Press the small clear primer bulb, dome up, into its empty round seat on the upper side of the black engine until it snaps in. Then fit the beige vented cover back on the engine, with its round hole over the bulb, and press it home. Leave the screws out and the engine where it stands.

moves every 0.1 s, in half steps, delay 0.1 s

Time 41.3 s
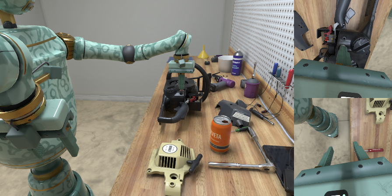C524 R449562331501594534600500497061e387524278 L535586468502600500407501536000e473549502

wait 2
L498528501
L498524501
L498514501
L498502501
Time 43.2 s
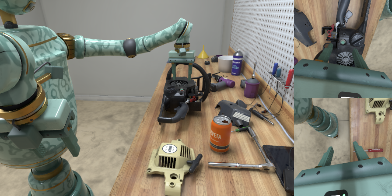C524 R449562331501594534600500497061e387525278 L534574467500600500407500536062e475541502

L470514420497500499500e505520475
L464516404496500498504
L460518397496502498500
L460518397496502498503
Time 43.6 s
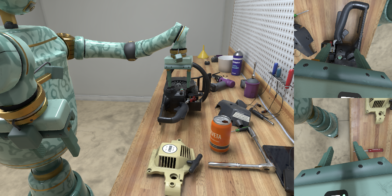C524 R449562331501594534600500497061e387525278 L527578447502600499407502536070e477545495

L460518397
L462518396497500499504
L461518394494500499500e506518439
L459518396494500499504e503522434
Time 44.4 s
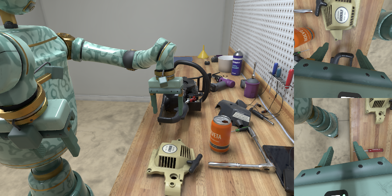C524 R449562331501594534600500497061e387525278 L511586403504600495407506537084e479550468

L460518397496500498500
L460518397496500498504e479512416
L460518397496502498500e473512413
L461520399496502498500
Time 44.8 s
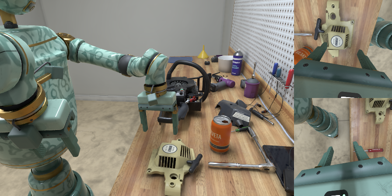C524 R449562331501594534600500497061e387524278 L503591381506600493408508537092e474552450

L465530413
L473540432496500498500
L484550460
L496554486497500499503
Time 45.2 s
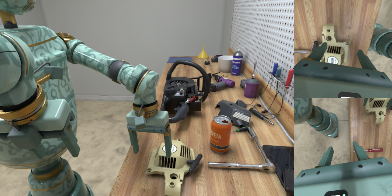C524 R449562331501594534600500497061e387524278 L498599366507599491408510538092e468554437

L502550499
L500538500
L498520501
hold
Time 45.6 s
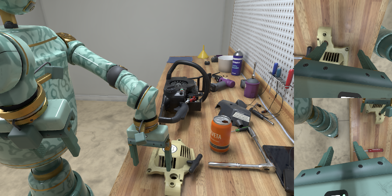C524 R449562331501594534600500497061e387525278 L498607366507599491408510538095e466558437

hold
hold
hold
L507508500502500499500
L514518503504498500500
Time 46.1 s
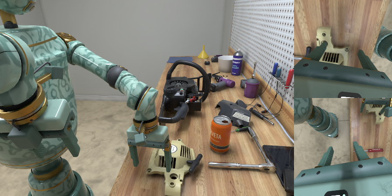C524 R449562331501594534600500497061e387525278 L498607366507599491408510538095e466558436

L516526502
L517528504504498500500
L510522501
L504514500
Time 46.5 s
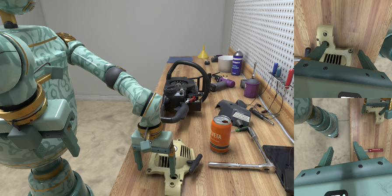C524 R449562331501594534600500497061e387525278 L502613366507600494407509537095e464557433

L500510500
L498510501
hold
hold
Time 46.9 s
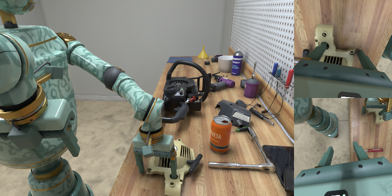C524 R449562331501594534600500497061e387525278 L502615366507600494407509536095e463558433

hold
L500498500500500500475
hold
hold
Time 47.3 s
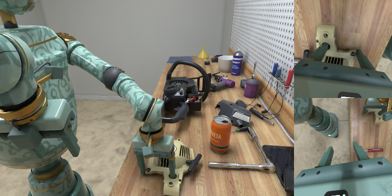C524 R449562331501594534600500497061e387525278 L502615366507600494407509536085e463558433

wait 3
L500488500
L501474502
L503444508
L503418515
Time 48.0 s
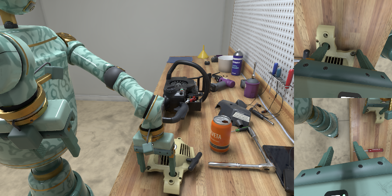C524 R449562331501594534600500497061e387525278 L502610366507600494407509536085e465556434

L505400518
L505396523
L507396533
L511404547
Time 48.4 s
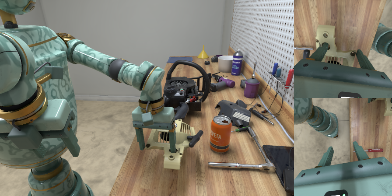C524 R449562331501594535600500497061e387525278 L503589371507600493407509536085e471549439

L517428570503500498500
L521456591
L524478604
L524488608504500500500
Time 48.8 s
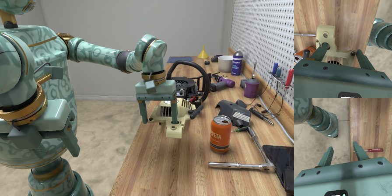C524 R449562331501594535600500497061e387525278 L507578388508600494407509536085e477546455

L523492609
L522494607504500500500
L523494609506500498500
L524494608
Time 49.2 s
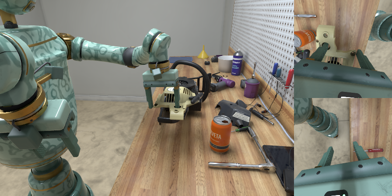C524 R449562331501594535600500497061e387525278 L511577411507600496407508536085e480546475

L524494608
L523494609504500500500e487504580
L523494609506498498500
L522494607
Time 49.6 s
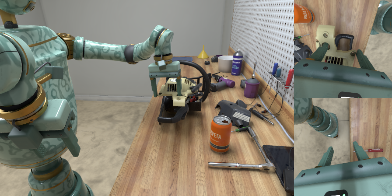C524 R449562331501594534600500497061e387525278 L516577433507600498407508536085e477546493

L523494602
L521496596503500498500
L520500590
L517502582e480510539
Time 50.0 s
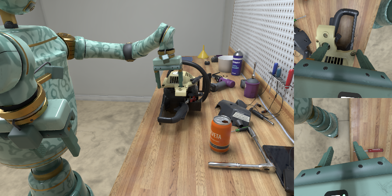C524 R449562331501594534600500497061e387525278 L520576454507600498407508536085e472546506

L516502577
L517502575
L515500564
L511500550503498498500
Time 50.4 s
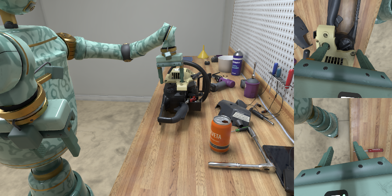C524 R449562331501594534600500497061e387525278 L524577469507600498407507536085e468548513

L506498527
hold
L500498500
hold
hold
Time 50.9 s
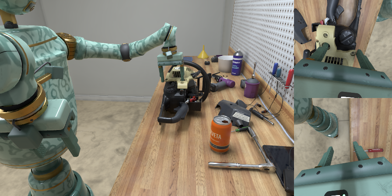C524 R449562331501594534600500497061e387525278 L525578473508600499407507536085e467548515

L497502499
L496508500
L497514502501498497500
L497518502
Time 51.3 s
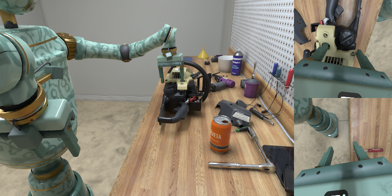C524 R449562331501594534600500497061e387525278 L524580473508600499407508535085e466550515

L496518500499498498500
L497516499
L497512499
L497508499
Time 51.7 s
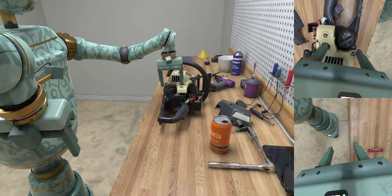C524 R449562331501594534600500497061e387525278 L524584473508600498406508534085e465552515

L498504501
hold
L498500501
hold
hold
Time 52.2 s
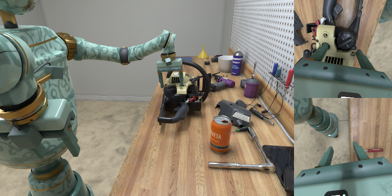C524 R449562331501594534600500497061e387525278 L523585473509600498406509534085e465553516

hold
L497502502501500502510
L497502502501500502506
L497500502
L497500502
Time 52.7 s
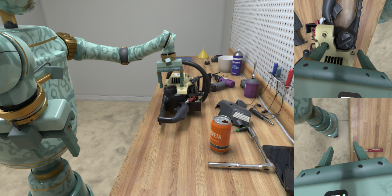C524 R449562331501594534600500497061e387525278 L523585473508600498406508534091e465553516

hold
L498496501
L498490501
L498476501
L499462503500500500487
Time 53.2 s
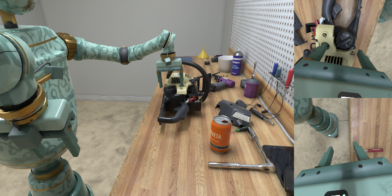C524 R449562331501594534600500497061e387525278 L523584473508600498406508534091e465551516

L505448508
L516442518501502502460
L538458540503502508460
L555480560505502511460
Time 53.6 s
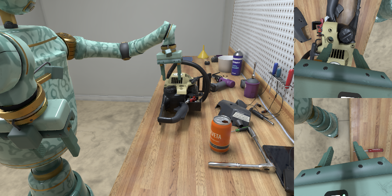C524 R449562331501594534600500497061e387525278 L525573476507600498407507535038e468544515

L552502559504502509462
L536514546503502505500
L518520529
L507520515
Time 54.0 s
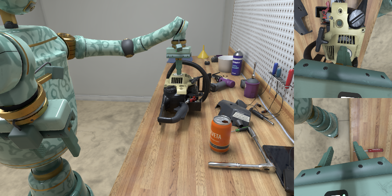C524 R449562331501594534600500497061e387525278 L535573487500600500407500536000e471543510

L502520503
L501520502
L501526502
L501532502
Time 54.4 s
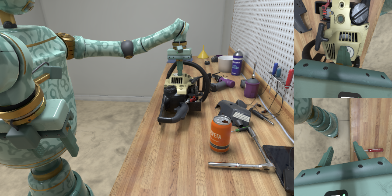C524 R449562331501594534600500497061e387524278 L535575488502600500407501536000e471544510

L501538502
L501540502
L501542502
hold
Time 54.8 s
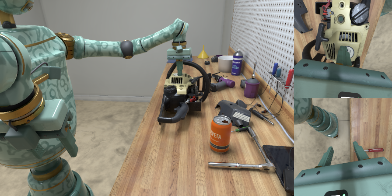C524 R448562331501594535600500497061e387525278 L535575488502600499407502536000e471544511

hold
L501530502
L501518502503500505510
L499498498
L496466493502500499537
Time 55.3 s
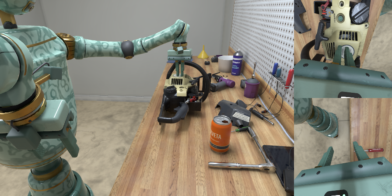C524 R449562331501594534600500497061e387525278 L536575488500600500407500536010e471543510

L486442485
L479432478500500500530e500444512
L481442479e499444510
L488456484500500500500e500460504
